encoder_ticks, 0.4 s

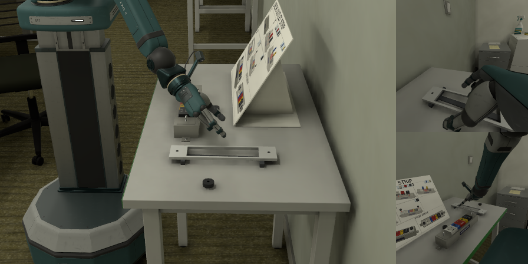R joints -44 69 70 -16 59, 595 574 929, 0 72 -70, 100 2 2, 51, tips 15 1 124, 15 92 125, 6 43 74. Torso joints 739. Base. Camera 1735 572 1536, -87 -4 -48, -4 100 -2
1543,2838,2843,1862,2716,51,15,1,124,15,92,125,6,43,74,739,0,0,2048

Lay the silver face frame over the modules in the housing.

1564,2909,2714,1936,2719,51,15,2,124,15,92,125,6,43,74,739,0,0,2048
